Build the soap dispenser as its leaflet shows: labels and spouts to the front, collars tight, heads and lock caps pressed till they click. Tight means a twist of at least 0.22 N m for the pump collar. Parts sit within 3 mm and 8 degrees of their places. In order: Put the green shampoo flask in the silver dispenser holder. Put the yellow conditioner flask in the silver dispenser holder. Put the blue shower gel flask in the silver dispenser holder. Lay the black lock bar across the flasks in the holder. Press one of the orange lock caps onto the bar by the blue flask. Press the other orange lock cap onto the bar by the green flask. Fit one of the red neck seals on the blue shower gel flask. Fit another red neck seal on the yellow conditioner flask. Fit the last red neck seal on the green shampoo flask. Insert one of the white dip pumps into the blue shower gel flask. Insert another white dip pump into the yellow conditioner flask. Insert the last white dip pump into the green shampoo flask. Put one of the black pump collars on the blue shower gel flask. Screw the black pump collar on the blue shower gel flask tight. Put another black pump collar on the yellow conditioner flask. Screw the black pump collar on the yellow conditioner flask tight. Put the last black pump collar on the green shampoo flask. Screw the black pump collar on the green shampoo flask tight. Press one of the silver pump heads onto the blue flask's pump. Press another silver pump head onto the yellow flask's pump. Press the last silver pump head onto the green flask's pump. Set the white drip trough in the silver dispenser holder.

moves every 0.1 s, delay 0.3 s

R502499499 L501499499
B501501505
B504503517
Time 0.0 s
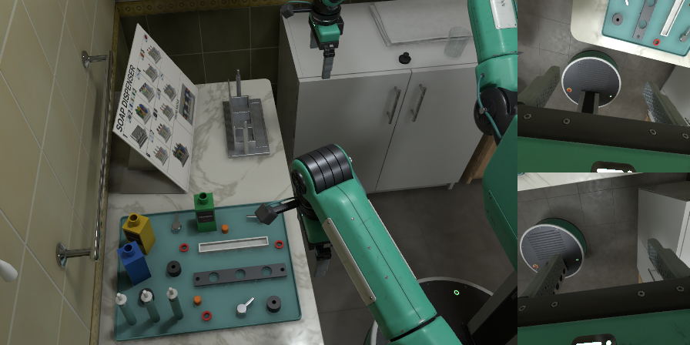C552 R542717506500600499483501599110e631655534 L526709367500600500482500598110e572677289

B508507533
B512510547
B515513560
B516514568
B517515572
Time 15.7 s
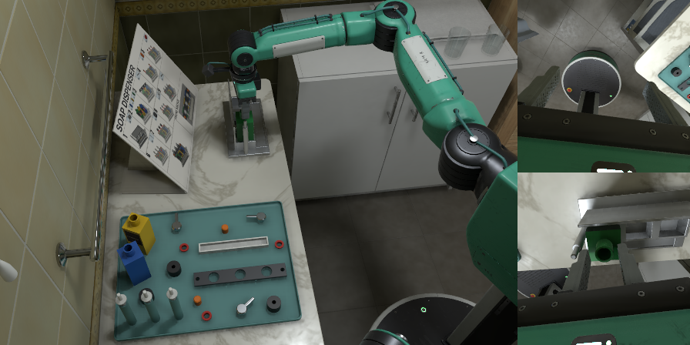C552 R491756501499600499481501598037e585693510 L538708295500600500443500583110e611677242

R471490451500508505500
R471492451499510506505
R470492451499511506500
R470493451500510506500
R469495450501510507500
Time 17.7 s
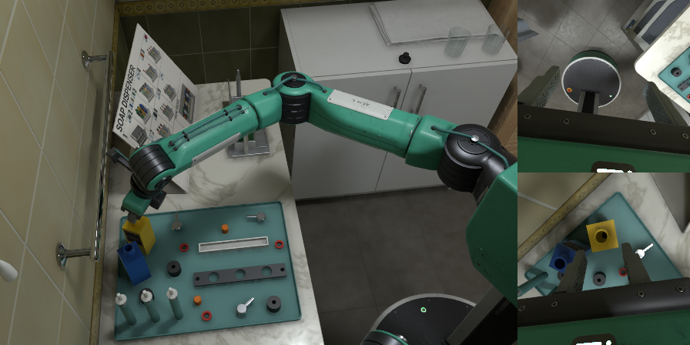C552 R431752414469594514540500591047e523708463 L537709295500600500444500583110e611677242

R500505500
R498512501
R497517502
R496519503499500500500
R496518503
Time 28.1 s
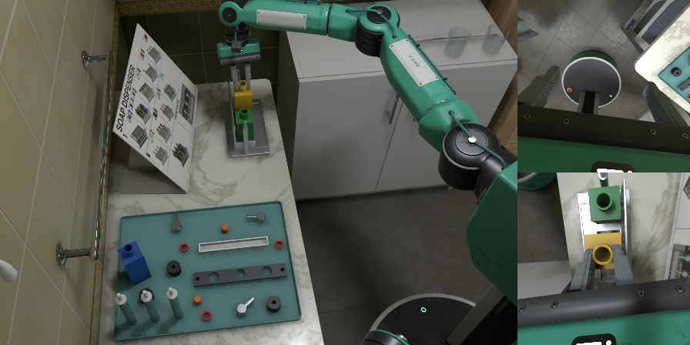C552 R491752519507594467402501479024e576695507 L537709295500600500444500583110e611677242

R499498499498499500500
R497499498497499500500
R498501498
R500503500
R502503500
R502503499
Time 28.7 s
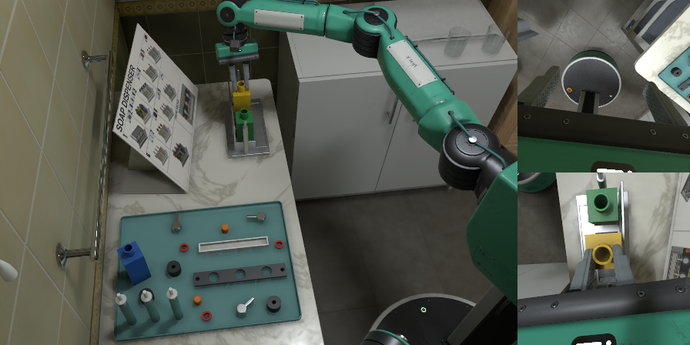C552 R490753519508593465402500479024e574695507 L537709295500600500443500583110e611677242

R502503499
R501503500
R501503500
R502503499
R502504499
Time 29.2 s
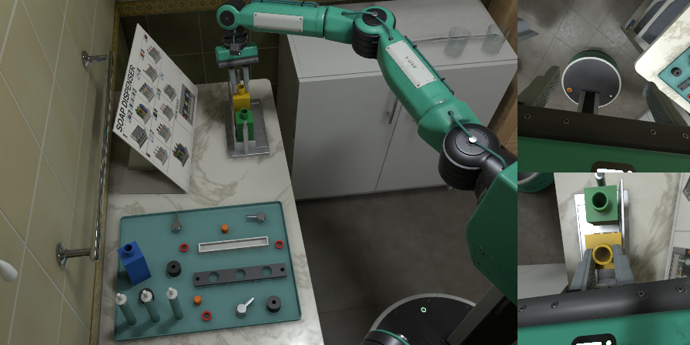C552 R490755519508593465402500479024e573696507 L537709295500600500443500583110e611677242

R502503500
R501503500
R501503500
R501503499
R502503499
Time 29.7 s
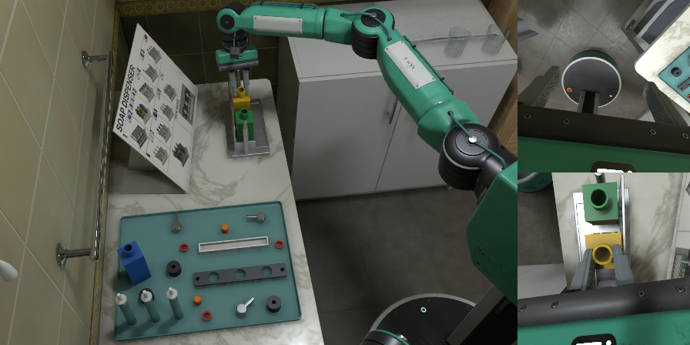C552 R490758519508593465402500479024e573696506 L537709295500600500443500583110e611677242

R502503500500500501500
R502503500
R501503500
R501503499
R501503499
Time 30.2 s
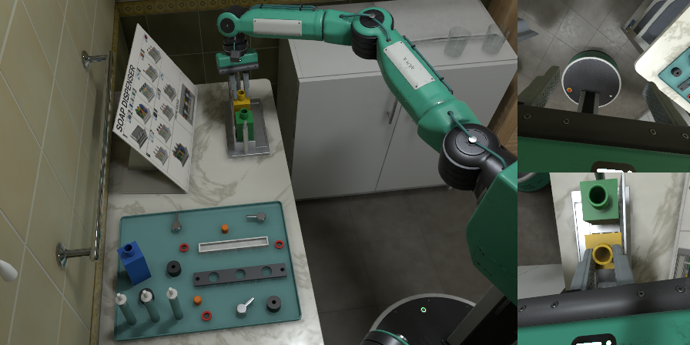C552 R490761519507593465402500479024e573696506 L537709295500600500443500583110e611677242

R501503499
R501502500
R501498500
hold
hold
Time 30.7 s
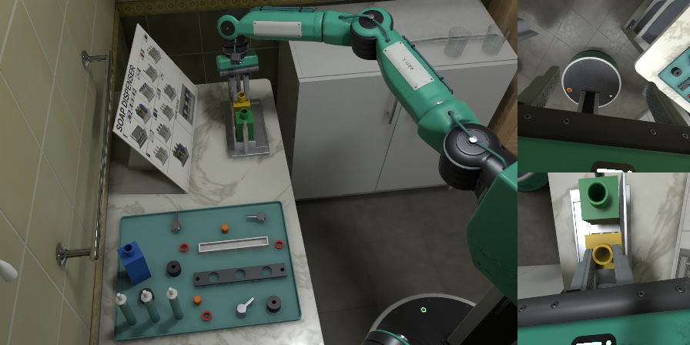C552 R490763519507593465402499479024e573697506 L538708295500600500444500583110e611677242

hold
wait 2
R501499499500500500515
R501499499500500500513
hold
hold
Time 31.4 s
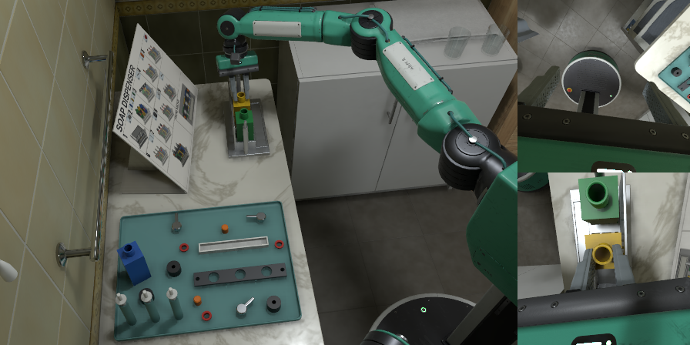C552 R490763519508593465402500479024e572697506 L537709295500600500444500583110e611677242

R502496500
R502487500
R501477498
R496475487500504501500
R490478473500508501505
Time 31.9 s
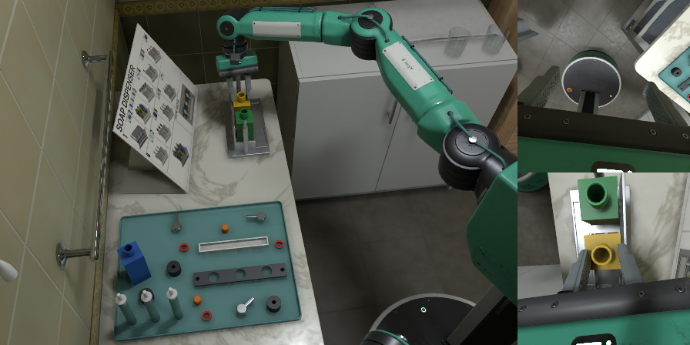C552 R490762519508593465402500479037e573696506 L537709295500600500443500583110e611677242

R485483460500512500500
R481486452500514500500
R480490449500516501500
R479492448500518501500
R480493449499519500500
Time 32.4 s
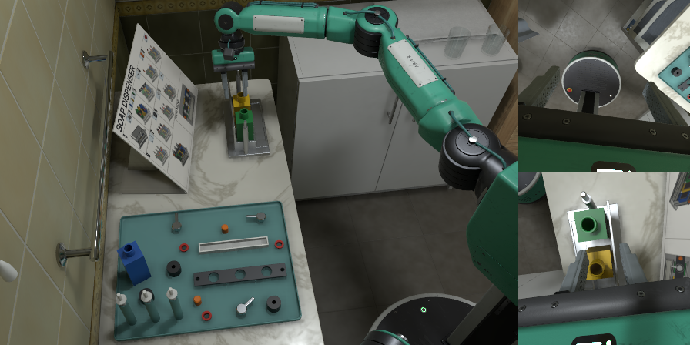C552 R485752507503593464400500491042e574695507 L538709295500600500443500582110e611677242

R479494448499520500505
R479495448500521501500
R478495448500522501500
R479495449499523501500
R479496449499523500500
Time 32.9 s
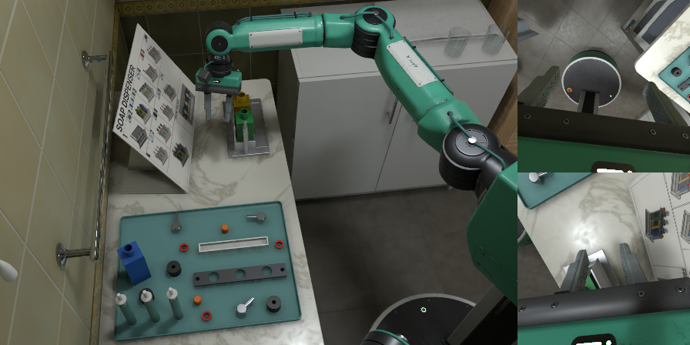C552 R473749480491594466403500525047e571695505 L537709295500600500444500583110e611677242

R479497450500523500500
R478497450500523500500
R479497450500522501500
R479497450500522501500
R479498450499522500500
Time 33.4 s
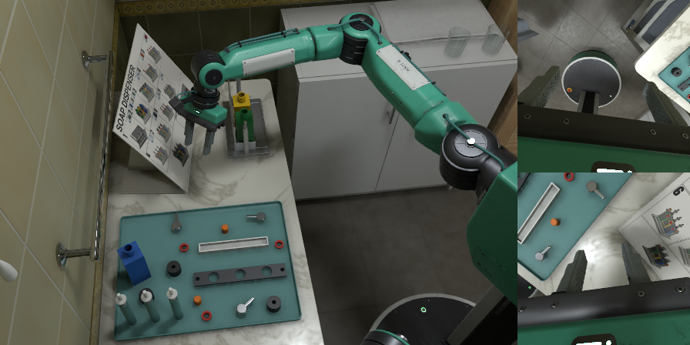C552 R461747454479594473421500562047e559698500 L537709295500600500444500583110e611677242

R478499450499522500500
R478500451500521501500
R479500451500520501500e463511464
R478500450500519500500e463508459
R478500451500518500500
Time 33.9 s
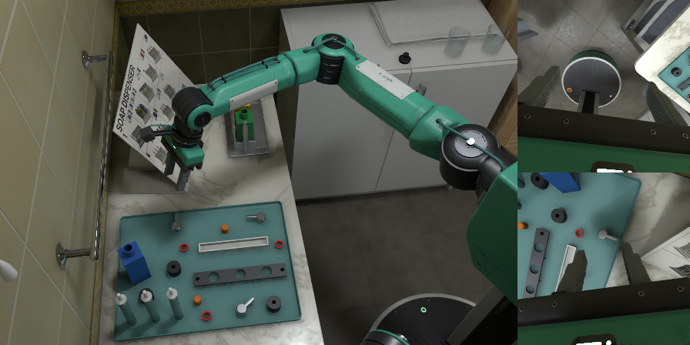C552 R449747428470594483451500587047e541705486 L537709295500600500444500583110e611677242

R478503454500515501500
R479505458500513501500
R483507468500510501500
R488507480500507500500
R494504492
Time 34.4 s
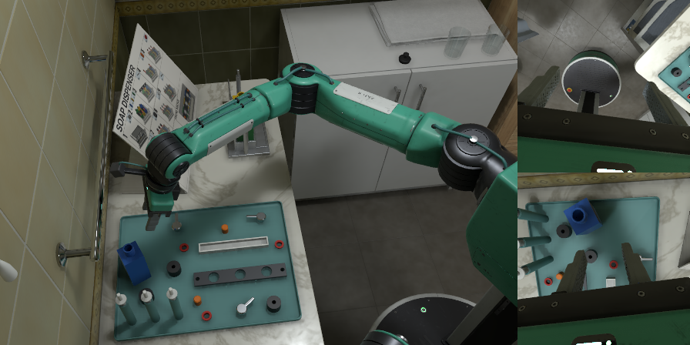C552 R436749403467594493481500598047e524709465 L537709295500600500443500583110e611677242

hold
hold
hold
R500505499500500501500
R498511499
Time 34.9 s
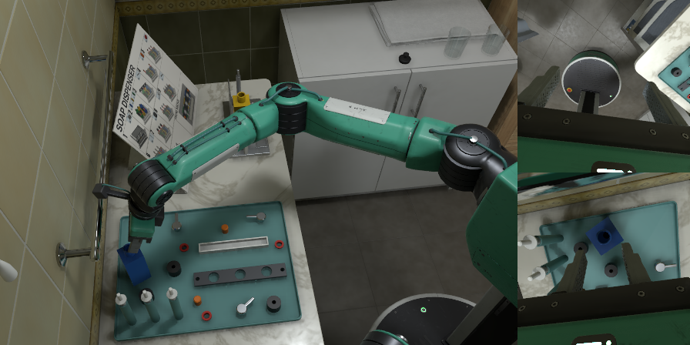C552 R431752396467594497489500599047e521711458 L537709295500600500444500583110e611677242

R496517499
R494518499
R494518499
R495516500
R497512499
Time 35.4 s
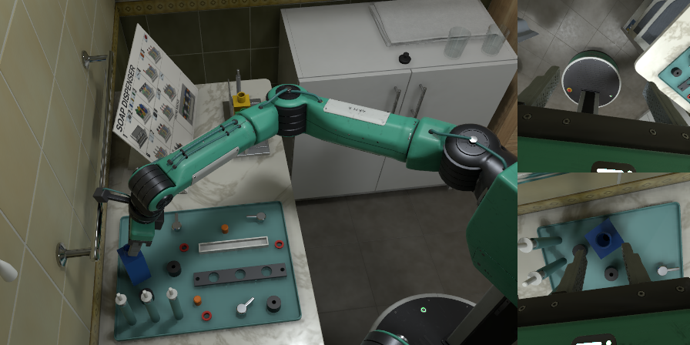C552 R430758396466594497489500599047e520713457 L537709295500600500443500582110e611677242

R499508499e498501495
R500503499
hold
hold
R502498500499500500466
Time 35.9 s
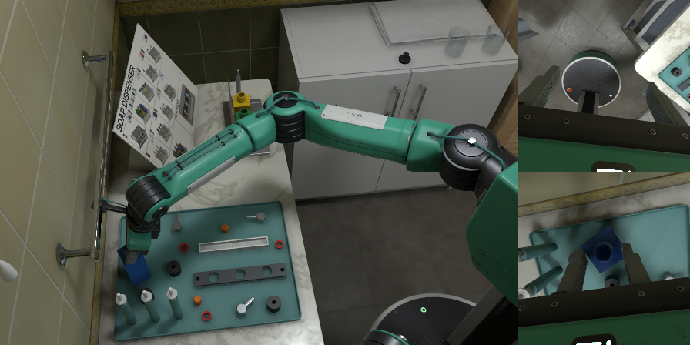C552 R427765395466594497489500599047e520715455 L537709295500600500443500583110e611677242

hold
hold
hold
hold
hold
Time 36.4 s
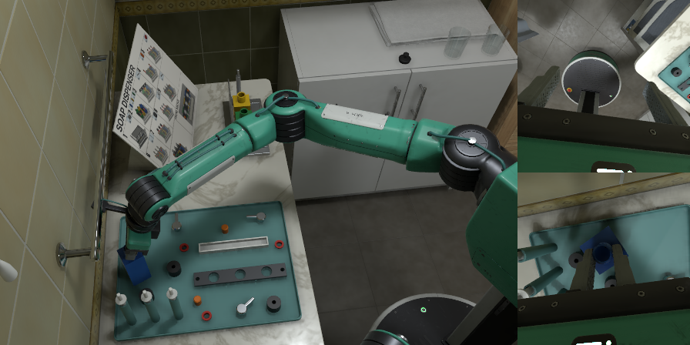C552 R427765396466594496489501599024e520715455 L537709295500600500444500583110e611677242

R502489502500501501500
R504479507500502501500
R510472522500507500500
R517471536500512500500
R521473546500515500500
R522476549500517500500
R522478551500519500500
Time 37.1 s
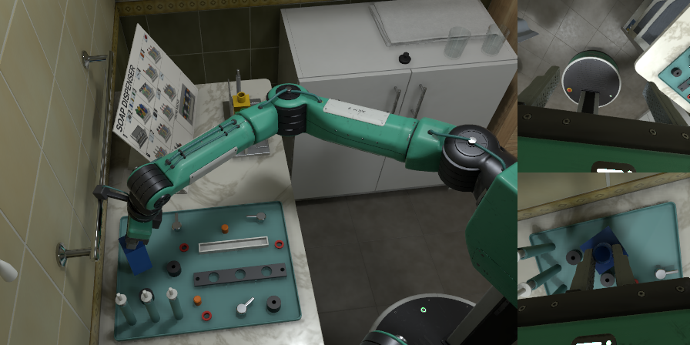C552 R430756404465594499499500600024e523712462 L537709295500600500444500583110e611677242

R522480550500520500500
R523480551500522500500
R524480552500523500500
R524481552500523500500
R524483552500523500500
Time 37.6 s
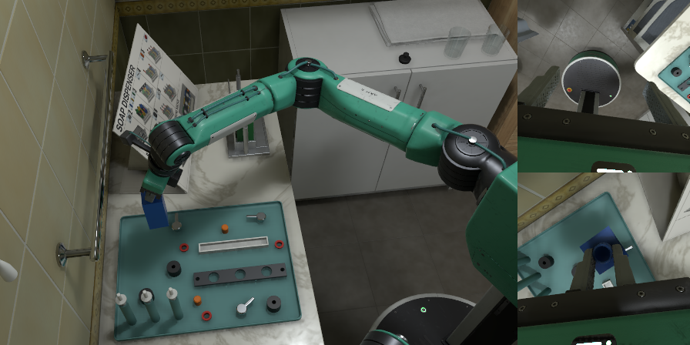C552 R441746430467594511532500595024e534707479 L537709295500600500443500582110e611677242

R523483552500524500500
R523483551500524500500
R524483551500525500500
R525484552500525500500
R525484551500525500500
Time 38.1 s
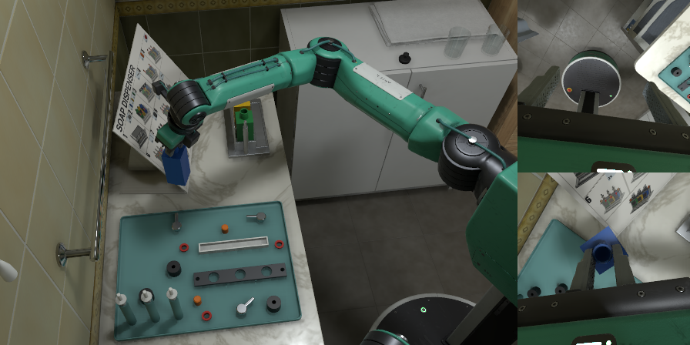C552 R453737457475594523568500573024e546702491 L537709295500600500443500583110e611677242

R525485551500524501500
R524486551500524501500
R525486551500524500500e516498511
R525487550500523500500e515500509
R525487551501523500500e515499508
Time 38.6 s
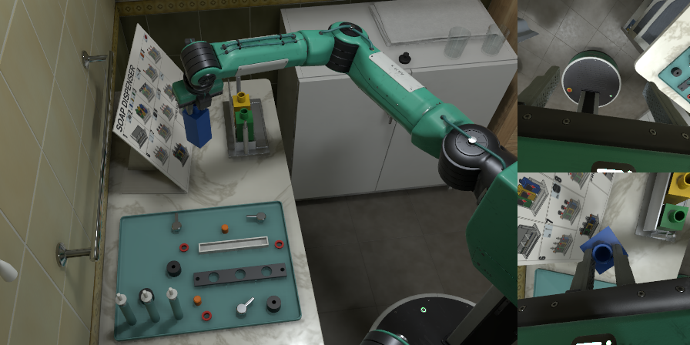C552 R465730484487594532593501536024e558698499 L537709295500600500444500583110e611677242

R525489552501522500500e513497507
R525490551500521500500e515499507
R525492551500519500500
R525495550500518500500
R524500548501516500500
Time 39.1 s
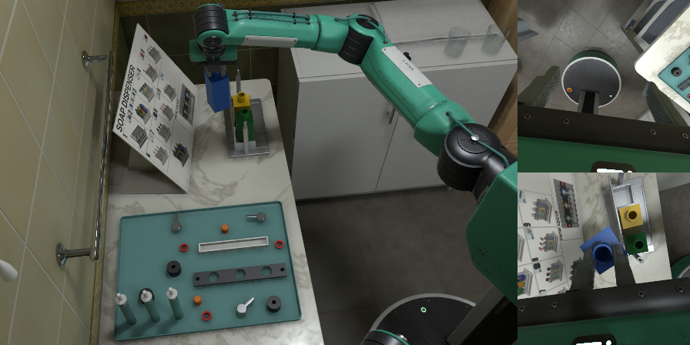C552 R478725510501594534600500496024e567698504 L537709295500600500443500583110e611677242

R522506544501514501500
R516520530500510500500
R509534516500506500500
R503544504
R502547500
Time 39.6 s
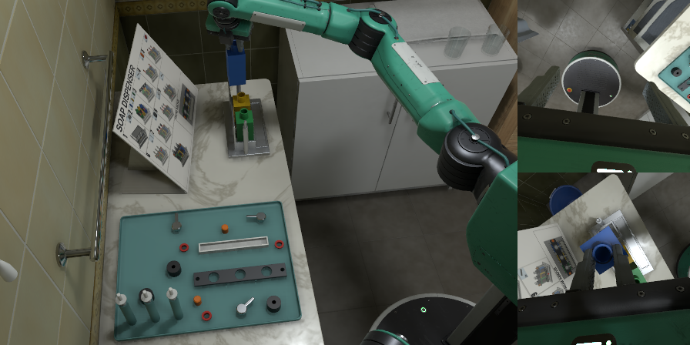C552 R489729533510594532595500469024e574696507 L538709295500600500443500583110e611677242

R502539499
R503529499
R502515499e496504499
Re496504499
hold
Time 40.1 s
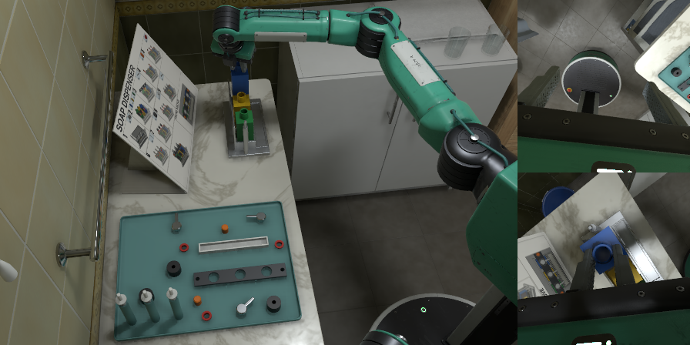C552 R489751535511594533595500467024e576696508 L537709295500600500444500583110e611677242

hold
hold
R501498499
R500499499
R500501500
R501503500
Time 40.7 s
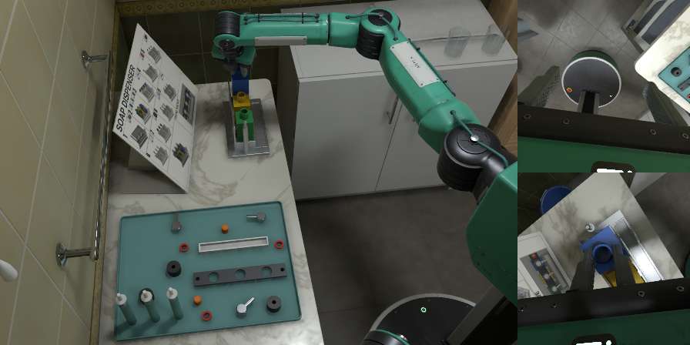C552 R489752535511594533595500468024e576697508 L537709295500600500444500583110e611677242

R501504500
R501503499
R502503499
R502504499
R502504500500501500500
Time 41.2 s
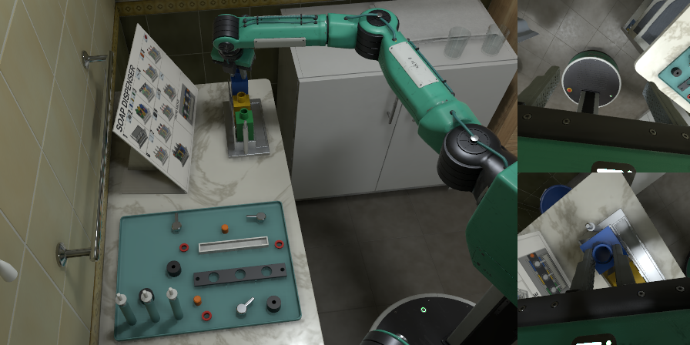C552 R489755535511594533595500468024e576698507 L537709295500600500443500583110e611677242

R501504500
R501503500
R502503499
R502503499
R502504499
